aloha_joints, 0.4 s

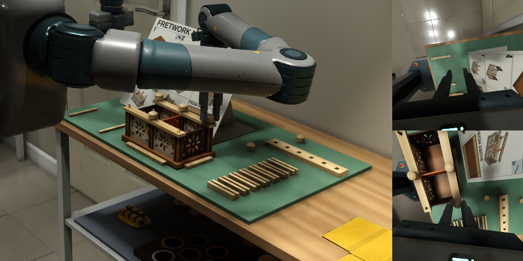R joints 82 38 -79 118 -93 98 9, 526 -157 130, 0 0 -100, 94 -35 0, 24. L joints 107 52 -106 121 98 -82 -24, 516 265 165, 0 0 -100, 100 -1 0, 36. Torso joints 671. Camera -596 -1293 747, 64 67 -38, 74 -67 5
[1.875, 0.911, -1.853, 2.104, 1.707, -1.438, -0.418, 0.28, 1.438, 0.666, -1.385, 2.052, -1.618, 1.706, 0.161, 0.18, 0.671]

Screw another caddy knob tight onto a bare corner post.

[1.876, 0.910, -1.853, 2.104, 1.708, -1.438, -0.418, 0.28, 1.427, 0.666, -1.371, 2.055, -1.625, 1.716, 1.248, 0.00, 0.671]
